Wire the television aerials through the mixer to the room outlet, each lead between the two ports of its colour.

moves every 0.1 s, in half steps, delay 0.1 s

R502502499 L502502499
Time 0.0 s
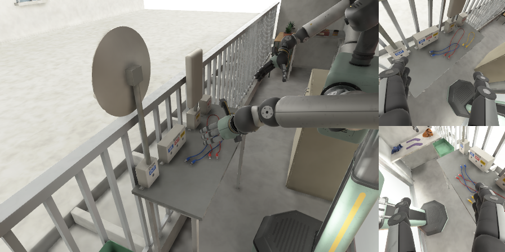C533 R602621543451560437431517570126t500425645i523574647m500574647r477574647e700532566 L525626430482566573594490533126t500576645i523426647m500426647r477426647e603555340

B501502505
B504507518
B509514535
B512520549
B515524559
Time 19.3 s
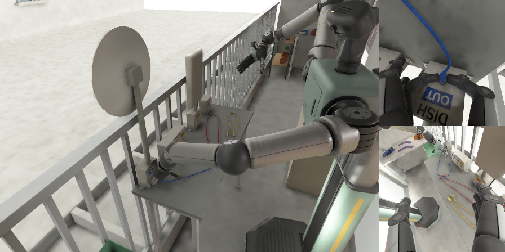C533 R582621575448560439434517573126t500425645i523574647m500574647r477574647e664537560 L452707453466583544455526415011t500517629i523422645m500489630r477423645e526611376

L512502491500498500500t500506500i500488493m500492500r500488494
L512502491t500504500i500486492m500494500r500486492
L510502494500498500500t500501500i500486492m500498500r500486492e500490496
Lt500498500i500489492r500488492e500492500
Li500491493r500491493
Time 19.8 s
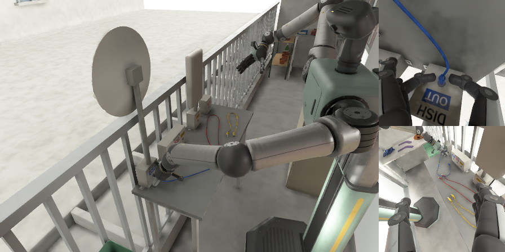C533 R582621574448560439434517573126t500425645i523574647m500574647r477574647e664537560 L455707451465583543456526414023t500522629i523408637m500482630r477409638e526611374

Li500493494r500492494
hold
hold
L500504500t500497500m500503500r500499499
L498506500t500496500m500504500
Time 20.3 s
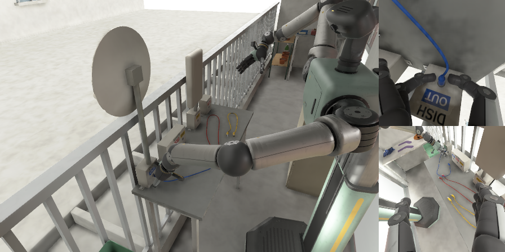C533 R582621574448560439434517573126t500425645i523574647m500574647r477574647e664537560 L455707451465583543456526414020t500520629i523398630m500482630r477398629e526610374

Lt500496500m500504500
Lt500496500m500504500
Lt500497500m500504500
Lt500497500m500504500
Lt500496500
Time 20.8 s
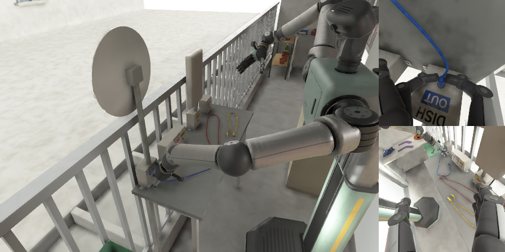C533 R582621574448560439434517573126t500425645i523574647m500574647r477574647e664537560 L454708452465583543456526414009t500515629i523398629m500488630r477397629e526611375

Lt500498498m500505497r500501501
Lt500493495i500506505m500513492r500506505
Lm500514491
Lt500492495i500506505m500514492r500506505
Lt500494497i500506505m500511494r500506505
Lt500492496i500506505m500514492r500506505
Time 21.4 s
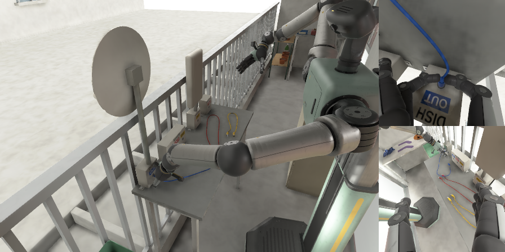C533 R582621575448560439434517573126t500425645i523574647m500574647r477574647e664537560 L455708452465583543456526414004t500512628i523403634m500490629r477403634e526611375

L498500498i500507505m500515491r500507505
L496500500t500491495r500506504
L494500500m500516491
L490498502i500504502r500504502
L486498505t500492496i500504502m500514492r500504502
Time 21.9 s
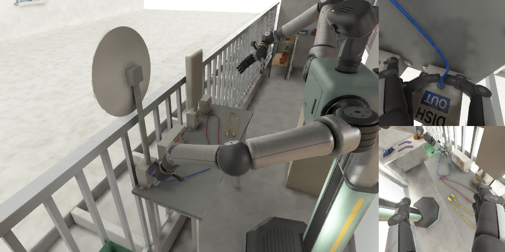C533 R582621574448560439434517573126t500425645i523574647m500574647r477574647e664537560 L454708452466584543456526414003t500511628i523411640m500490630r477411640e526611375

L484496505t500493497i500504502m500513493r500504502
L480494505t500494497i500505502r500505502
L478494507i500505502m500512494r500505502
Li500505502r500505502
Lt500493497i500504502m500513493r500504502
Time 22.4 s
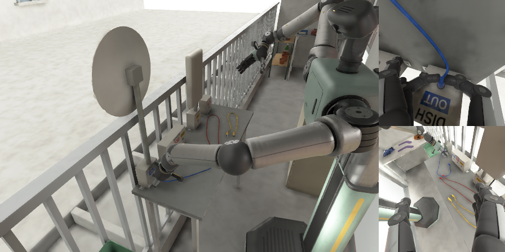C533 R582621574448560439434517573126t500425645i523574647m500574647r477574647e664537560 L454708452466584543456526414003t500511627i523418643m500490629r477419643e526612376

Lm500515492
Lt500492496
hold
Lm500516492
hold
L486496505
L494498500
L498500500
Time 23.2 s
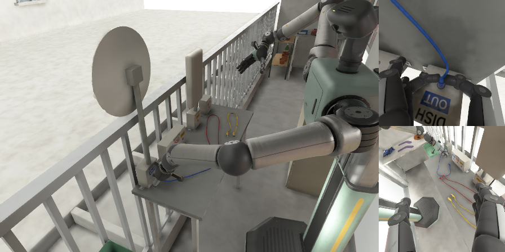C533 R582621574448560439434517573126t500425645i523574647m500574647r477574647e664537560 L454708452465583543456526414003t500511627i523422645m500490629r477422645e526612376

L502500498m500514492
L502500498t500493497m500513493
L502502498t500494497m500512494
Lm500511494
Lt500495498m500510495
Lt500497499m500507497
Lt500499500i500498499m500504499r500498499
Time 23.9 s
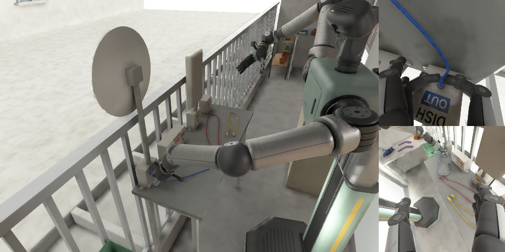C533 R582621575448560439434517573126t500425645i523574647m500574647r477574647e664537560 L455708452465583543456526414003t500511628i523422645m500491630r477422645e526611375

Lt500498499i500496498m500505498r500496498
Ri500505498r500505498 Li500495498r500495498
Ri500514493r500514493 Li500496498r500496498
Ri500523487r500523487 Lr500497498
hold
Ri500513491r500513491
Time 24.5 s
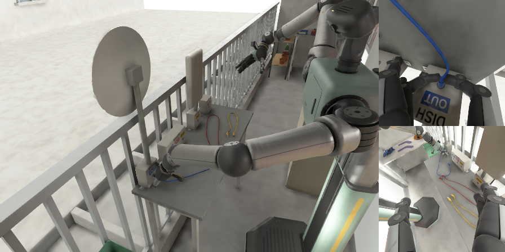C533 R582621575448560439434517573126t500425645i523586641m500574647r477586641e664537560 L455708452465583543456526414004t500512628i523417643m500490631r477418643e526611374

Ri500509493r500509493
hold
hold
R498508502496506498500t500502500i500501499m500499500r500501499 L504502498t500498499i500498499r500499500
R492516506492512494500t500505500m500495500 Lt500500499i500494497m500502498r500495497
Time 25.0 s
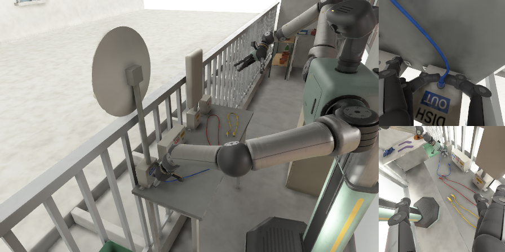C533 R582621575448560439434517573126t500424645i523602629m500574647r477602629e664537560 L455708452465583543456526414004t500512628i523417643m500490631r477416642e526611375

R483528517482522491500t500508500m500492500 L504502498t500505500i500487492m500495499r500489493
R475542525473534487500t500510500m500490500 L506502498t500508500i500487491m500491500r500487491
R467556530465544484500t500510500m500490500 L506500498t500508501i500487491m500491501r500489492
R461564532461548480500t500509500m500489500 L504496498i500491493m500494501r500492494
R455568528457550478500t500507499m500489499 L506486496i500494495
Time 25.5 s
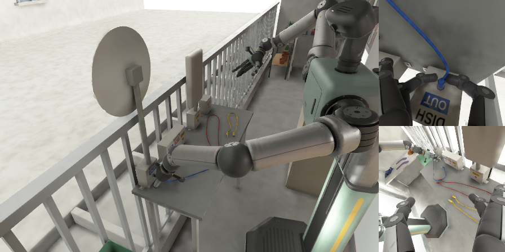C533 R576629580439554441456538581109t500435645i523601631m500562647r477601631e666547568 L456709451465583543456526414017t500518629i523403634m500483630r477404634e526611374

R453570522457548476500t500506499m500489499 L510474494t500501500r500497498
R449572512455546476500t500506500m500490500 L519452483r500497498
R444576509453544474500t500507500m500489497 L533438468500502500500i500498498
R442576501453542472500t500508500m500489492 L547444438498502502500e520454417
R438578491453540470500t500509500m500489488 L562458411496504502500e535456396
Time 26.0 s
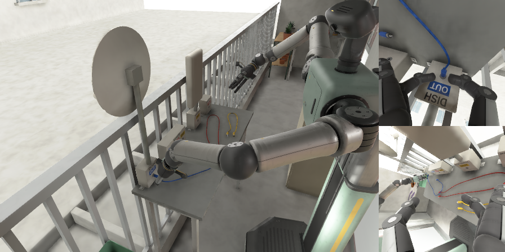C533 R562648586427546449502576565084t500444645i523601631m500546646r477601631e665567580 L460699448465583543456526414022t500521629i523400631m500481631r477397629e528605365

R435576481453538470500t500509498m500490487 L567470397496506502500e545466392
R433574473453538470500t500509495m500490492 L565472395496504502500e555476395
R432566461452536468500t500509492m500490496 L567476395496504500500
R432556451452534464500t500509489m500490499 L565474395496506500500
R433550435452532462500t500509487m500494499 L569476391496506500500
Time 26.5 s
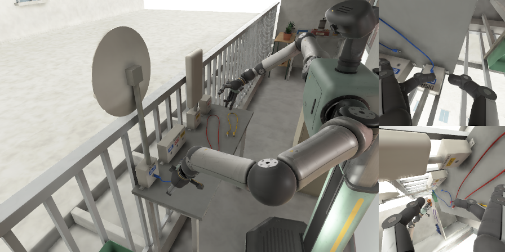C533 R543668581423545455542589517053t500458641i523601631m500528631r477601631e658589587 L477689422465584541452522415022t500521629i523399631m500481631r477397629e541597337

R438540421456530462500t500510491m500494500 L565472395496504502500
R445536402456530460500t500508495m500496500 L567474393496504502500
R455532392458528458500t500507499 L567474395496504500500
R460534382462526458500t500506500 L569472393496504500500
R462534380468526459500t500507501 L567474395496504502500
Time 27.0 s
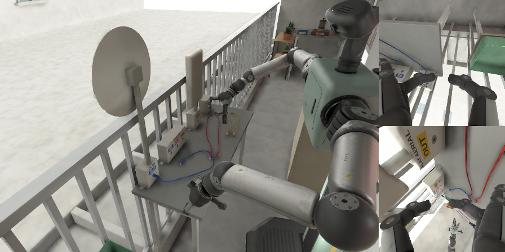C533 R527680558429554454570564467031t500471628i523601631m500520631r477601631e648609589 L496682394465585540449519416022t500521629i523399631m500481631r477397629e568597313

R462532378472524461500 L561478403496504502500
R460532380476522461500t500504500 L552480417496504500500e595526475
R456534382480522463500t500500499m500497498 L537486442e567522485
R452534380482522463500t500504497i500499501m500491495r500499501e396568459 L522492465498502500500e538516494
R448530384488522465500t500502500i500502498m500501500r500502498 L509498484
